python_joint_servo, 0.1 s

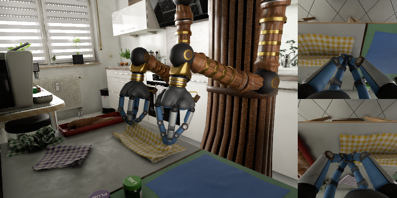R joints -89 0 71 114 -4 -101 -29, 571 -101 814, 23 0 -97, 69 71 16, 7, tips 0 -13 176, 10 -2 174, -2 13 174, -12 1 174. L joints -60 -1 46 115 -3 -101 -32, 572 146 813, 22 0 -98, -69 71 -16, 0, tips 0 7 181, 12 0 183, -1 -11 184, -11 -1 181. Torso joints 433. Base. Camera 1007 630 1100, -58 -79 -22, -80 60 -5
right.servo_j([-1.550, 0.007, 1.244, 1.986, -0.074, -1.759, -0.499])
right.gripper.move(0.007)
right.move_thumb(0.000, -0.013, 0.176)
right.move_index(0.010, -0.002, 0.174)
right.move_middle(-0.002, 0.013, 0.174)
right.move_ring(-0.012, 0.001, 0.174)
left.servo_j([-1.041, -0.018, 0.797, 2.004, -0.047, -1.764, -0.553])
left.gripper.move(0.000)
left.move_thumb(0.000, 0.007, 0.181)
left.move_index(0.012, 0.000, 0.183)
left.move_middle(-0.001, -0.011, 0.184)
left.move_ring(-0.011, -0.001, 0.181)
torso.move(0.433)
base.move(0.000, 0.000, 0.000)

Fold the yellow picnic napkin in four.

right.servo_j([-1.563, -0.043, 1.220, 1.983, -0.029, -1.745, -0.445])
right.gripper.move(0.000)
right.move_thumb(0.000, -0.007, 0.173)
right.move_index(0.002, 0.000, 0.169)
right.move_middle(0.000, 0.004, 0.169)
right.move_ring(-0.004, 0.000, 0.170)
left.servo_j([-1.044, -0.042, 0.787, 2.002, -0.031, -1.747, -0.533])
left.move_thumb(0.000, -0.009, 0.171)
left.move_index(-0.015, 0.000, 0.167)
left.move_middle(0.000, 0.016, 0.168)
left.move_ring(0.012, 0.000, 0.166)
